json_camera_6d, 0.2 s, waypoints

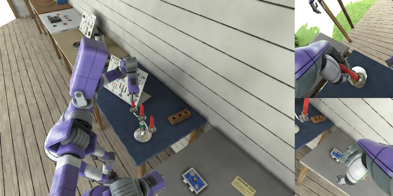R 14 343 654, 1 72 69, 77 -45 45, 35, tips 14 22 124, 24 72 125, 6 72 125, -10 40 66. L -92 5 1086, 1 72 69, -19 -68 71, 14, tips 15 -31 124, 24 -60 125, 6 -60 125, -10 -43 56. Base. Camera 1035, -1 -72 -70
{"right": {"position": [0.014, 0.343, 0.654], "rotation": [-0.637, -0.527, 0.563, 0.771, -0.448, 0.453], "gripper": 0.035, "thumb": [0.014, 0.022, 0.124], "index": [0.024, 0.072, 0.125], "middle": [0.006, 0.072, 0.125], "ring": [-0.010, 0.040, 0.066]}, "left": {"position": [-0.092, 0.005, 1.086], "rotation": [-0.982, 0.137, -0.128, -0.187, -0.680, 0.709], "gripper": 0.014, "thumb": [0.015, -0.031, 0.124], "index": [0.024, -0.060, 0.125], "middle": [0.006, -0.060, 0.125], "ring": [-0.010, -0.043, 0.056]}, "base": [0.000, 0.000, 0.000]}

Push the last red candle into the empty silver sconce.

{"right": {"position": [0.014, 0.343, 0.654], "rotation": [-0.637, -0.526, 0.563, 0.771, -0.448, 0.453], "gripper": 0.035, "thumb": [0.015, 0.022, 0.124], "index": [0.024, 0.072, 0.125], "middle": [0.006, 0.072, 0.125], "ring": [-0.010, 0.041, 0.065]}, "left": {"position": [-0.092, 0.010, 1.090], "rotation": [-0.982, 0.136, -0.128, -0.186, -0.680, 0.709], "gripper": 0.000, "thumb": [0.017, -0.047, 0.120], "index": [0.022, -0.051, 0.123], "middle": [0.006, -0.053, 0.122], "ring": [-0.010, -0.043, 0.056]}, "base": [0.000, 0.000, 0.000]}
